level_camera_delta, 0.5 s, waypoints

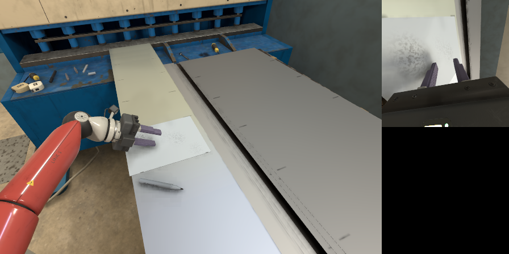R -131 469 473, 80 52 29, 49 -85 18, 39. Camera 506, -1 67 74, 100 2 0

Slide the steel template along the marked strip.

R448498482500499499501
